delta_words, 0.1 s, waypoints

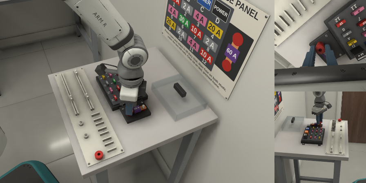R 4 583 476, 0 100 0, 10 0 99, 23. Camera 626, 4 73 68, 100 -5 0

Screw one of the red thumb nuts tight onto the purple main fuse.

R right 0 cw 35 close 11
